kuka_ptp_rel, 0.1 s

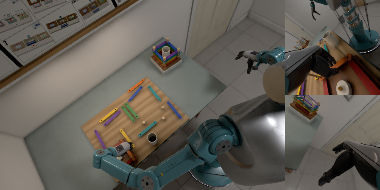R joints 13 17 -8 136 11 -104 18, 414 -228 169, 0 0 -100, 100 0 0, 96, tips 15 -12 123, 21 106 124, 4 106 125. L joints -27 58 37 59 102 -94 -117, 189 610 57, 1 -3 -100, -38 93 -3, 15, tips 15 -31 124, 21 -61 125, 4 -62 125. Torso joints 339. Base. Camera -4 452 1070, 45 -4 -89, -31 -94 -12

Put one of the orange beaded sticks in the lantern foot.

L: PTP_REL {A1 0.04, A2 -0.02, A3 -0.05, A4 -0.02, A5 -0.02, A6 0.02, A7 -0.02}
L: GRIP(0.1)
L: SET_thumb({thumb_x -0.4, thumb_y 1.9, thumb_z 0.5})
L: SET_index({index_x 0.2, index_y -1.7, index_z 0.9})
